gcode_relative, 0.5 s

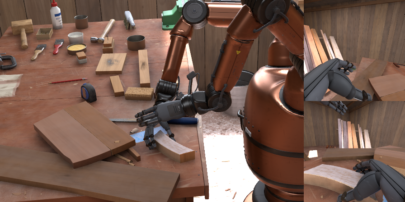R 487 85 25, -33 66 -68, 82 56 14, 70, tips 13 -2 105, 18 80 105, 3 81 105, -10 81 102. L 520 246 232, 63 -56 -54, -73 -65 -18, 70, tips 13 2 105, 18 -81 106, 3 -81 105, -10 -81 102. Camera 461 1541 985, 3 -88 -48, -100 -1 -6

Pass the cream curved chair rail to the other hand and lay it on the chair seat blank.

T1 G91 G1 X0.2 Y0.1 Z-0.7 A0.0 B0.0 C0.0 S43.8
T1 M100 (thumb) 0.0 12.2 0.2
T1 M100 (index) 0.0 -16.2 0.2
T1 M100 (middle) 0.0 -15.5 0.2
T1 M100 (ring) 0.1 -14.0 0.1
T2 G91 G1 X0.0 Y0.1 Z0.0 A0.0 B0.0 C0.0 S70.5
